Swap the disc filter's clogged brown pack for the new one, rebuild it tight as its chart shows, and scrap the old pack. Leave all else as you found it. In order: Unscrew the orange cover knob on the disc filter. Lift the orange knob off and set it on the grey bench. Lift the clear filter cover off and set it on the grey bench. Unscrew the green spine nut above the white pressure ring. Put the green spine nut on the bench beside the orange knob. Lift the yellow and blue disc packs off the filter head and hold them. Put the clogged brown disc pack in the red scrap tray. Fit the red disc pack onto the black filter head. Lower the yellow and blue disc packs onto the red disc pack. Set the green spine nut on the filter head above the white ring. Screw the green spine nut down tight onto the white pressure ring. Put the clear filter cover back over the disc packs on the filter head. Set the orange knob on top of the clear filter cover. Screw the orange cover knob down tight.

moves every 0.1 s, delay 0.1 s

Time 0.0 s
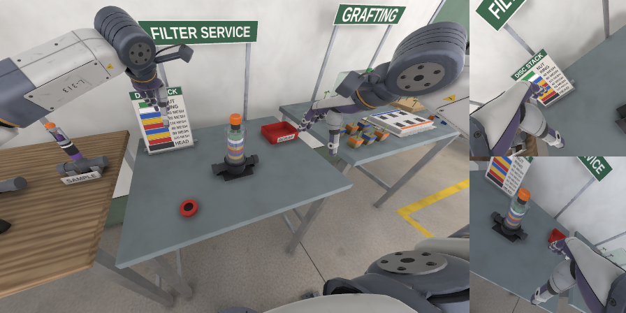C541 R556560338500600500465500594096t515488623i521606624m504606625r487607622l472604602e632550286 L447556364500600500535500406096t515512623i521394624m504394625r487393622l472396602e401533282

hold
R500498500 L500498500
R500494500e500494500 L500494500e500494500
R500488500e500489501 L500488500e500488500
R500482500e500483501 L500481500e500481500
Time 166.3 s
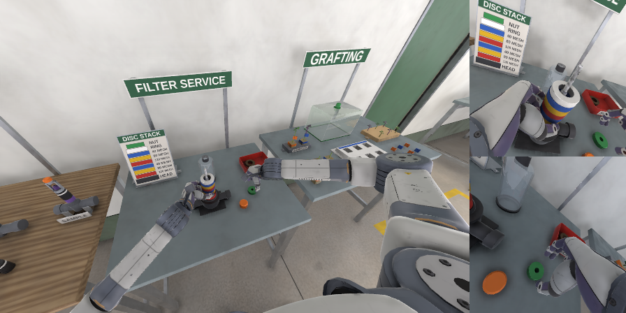C541 R523648372500600500466500594056t515511624i523582625m506582625r490540566l478539560e605574318 L472637354563557552564500423029t515486624i516423626m505460564r490458557l478459551e411627243

L500510500
hold
hold
hold
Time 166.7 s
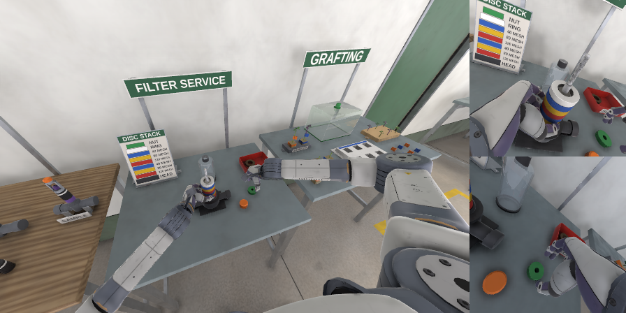C541 R524648372500600500466500594056t515511624i523582625m506582625r490540566l478539560e605574319 L472641354563557552564500423029t515486624i516423626m505460564r490458557l478459551e412628241

Lt501488498i501513498
Lt499500500i500501500
Lt500502500i500498500
Lt500504500i500496500
Lt500509500i500489500m500499503r500501502l500501501
Lt500511500i500487500m501499505l500501504
Lt500507500i499491500m501499506r500501506l500501503
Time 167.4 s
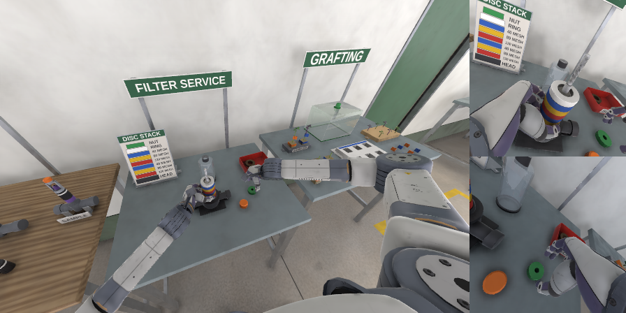C541 R523648372500600500466500594056t515511624i523582625m506582625r490540566l478539560e605574319 L472641354563557552564500423037t515491624i516418626m505460564r490459557l478459551e412628242

Lt500502500i499497499m501499505l501501505
R500503500 L498500498m500498505l500500503
R499508499 L493499494i500501500m500498504r500500502l500500503
R499516498e496504502 L484497487m500498503r500500502l500500502
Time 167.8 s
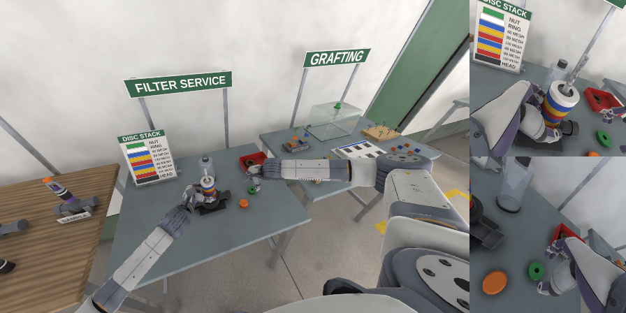C541 R523649372500600500466500594056t515511624i523582625m506582625r490540566l478539560e605574319 L472641354563557552564500423048t515498624i515409625m506459571r490460563l478460556e411628241

R499522498 L473495478r500500502
R500523499 L463491472r500500502e464487472
R499519499 L457487470499500501500r500500502l501500501
R500512500 L454481472
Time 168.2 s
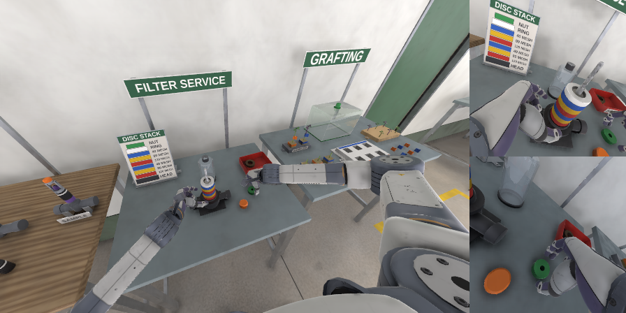C541 R523657371500600500466500594056t515511624i523582625m506582625r490540566l478539560e603577319 L461638345563558553564500423049t515497624i515410626m506457574r490460565l478460558e399624231

L454477474499500502500
L455476476498500502500l500501501e458465475
L454474477498500502500
L453473478498501502500
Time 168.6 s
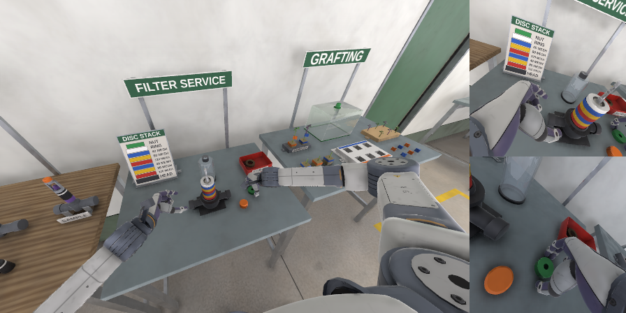C541 R523659372500600500466500594056t515511624i523582625m506582625r490540566l478539560e603578319 L443630335561560552564500423049t515497624i515410626m506457574r490460566l479461560e383611220

L454473478498501502500
L456474479498500502500
L458476479498500502500
L465480483
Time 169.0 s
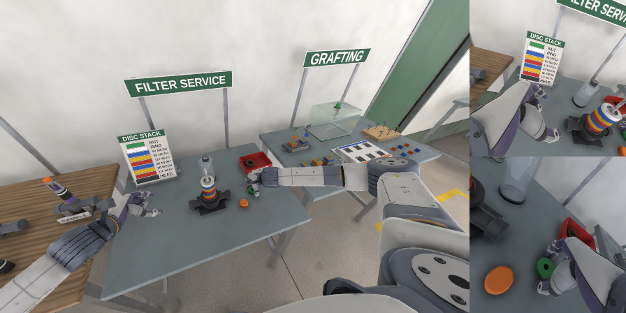C541 R523659372500600500466500594056t515511624i523582625m506582625r490540566l478539560e603578319 L426620327559563550564500423049t515497624i515410626m506457574r490460566l479461560e372594210

L475486488
L486493494e493479491
L494497497
L497499499500500501500
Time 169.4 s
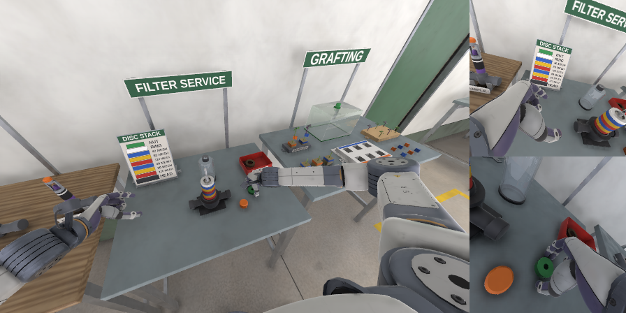C541 R523658372500600500466500594056t515511624i523582625m506582625r490540566l478539560e603578319 L418615322559564549564500423049t515497624i515410626m506457574r490460566l479461560e369586205

hold
hold
hold
Rt500513500i500488500m500488500
hold
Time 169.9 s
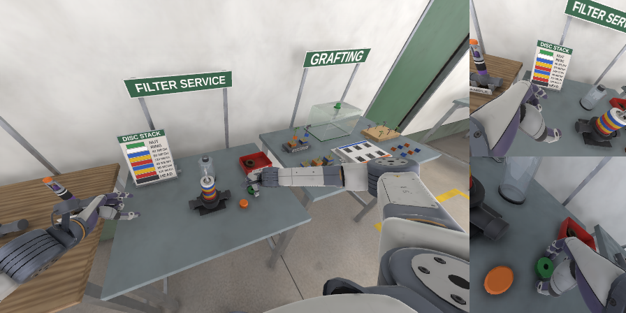C541 R523659372500600500466500594056t515511624i523582625m506582625r490540566l478539560e603578319 L417615322559564549564501423049t515497624i515410626m506457574r490460566l479461560e368584204

Rt500512500i500488500m500488500
Rt500502500i500500499m500500499
Rt501508498i500498499m500499498r500500498l500500498
Rt501515497i499495499m500496498r500500497l501500497
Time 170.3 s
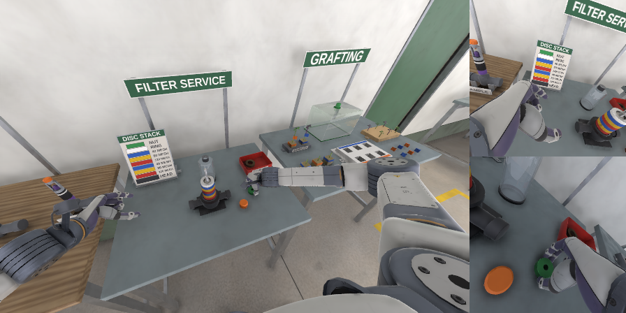C541 R523659372500600500466500594038t515520625i524573625m506573625r490540566l478539560e603578319 L417615322559564549564501423049t515497624i515410626m506457574r490460566l479461560e368584204

R500497500500499500500t501515496i499493498m500493498
R500492500500498500500t501515497i499490498m500491498r500500497l501501497
R500481500500494500500i499489498r500500497
R500468500500489500500t501515497l501500498
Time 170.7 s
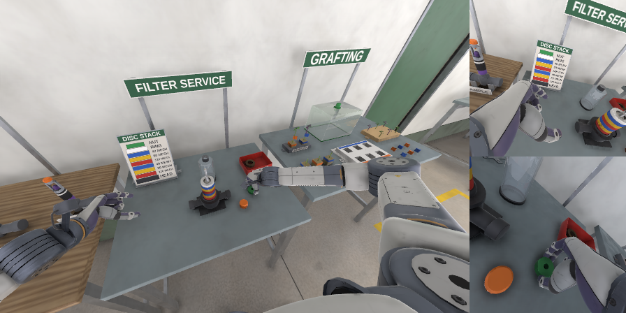C541 R523658371500600500465500594035t515523624i523573625m506572625r490540563l479539557e603577319 L417615322559564549564501423049t515497624i515410626m506457574r490460566l479461560e368584204

R500455500500485500500r500500497l500500498
R500447500500481500500i499491498l500500498e515471494
R500443500500480500500e515469493
R500442500500479500500t502516496m500495499r500501498l500501498
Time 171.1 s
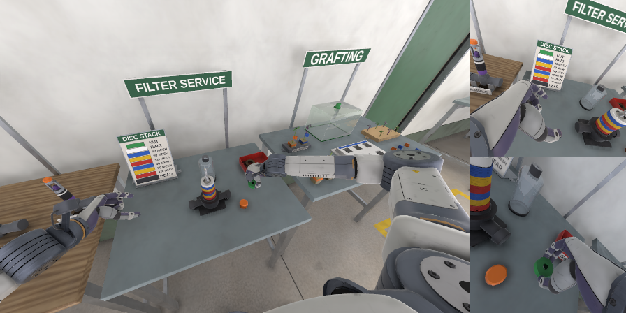C541 R523643371500600500449500586034t515522624i524572625m506570624r490540560l479540554e608569317 L417615322559564549564501423049t515497624i515410626m506457574r490460566l479461560e368584204

R500442500499479500500
R500443500499478500500
R499444500499478500500r500501498l500501499
R496446499500478500500
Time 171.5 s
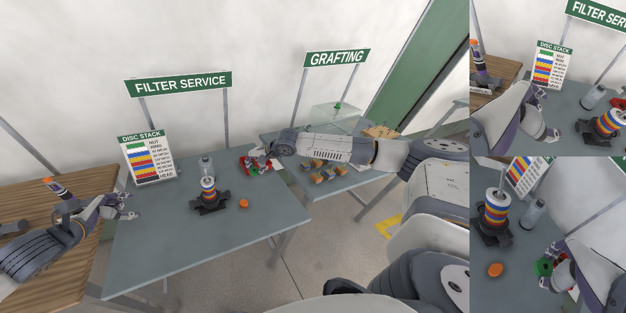C541 R523621371500600500428500569034t515522624i524572625m506571625r490541558l479541552e612560315 L417615322559564549564501423049t515497624i515410626m506457574r490460566l479461560e368584204

R490452497500479500500
R483461494500479500500r499502499
R473470491499479500500e483490515
R464479488499479500500e478492519
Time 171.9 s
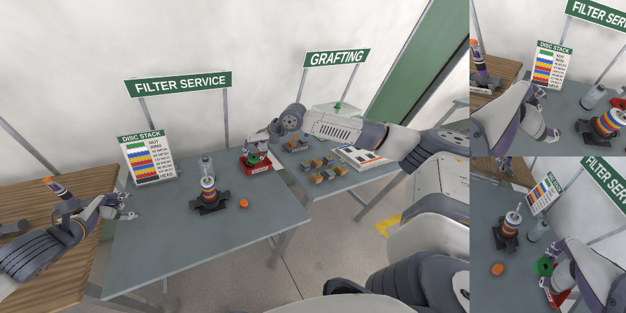C541 R520603370500600501412500547034t515522624i524572625m506571625r490542556l478542551e611556316 L417615322559564549564501423049t515497624i515410626m506457574r490460566l479461560e368584204

R455488485500479500500e471495523
R449497483500479500500e465498525
R443502481500479500500
R442504481500479500500
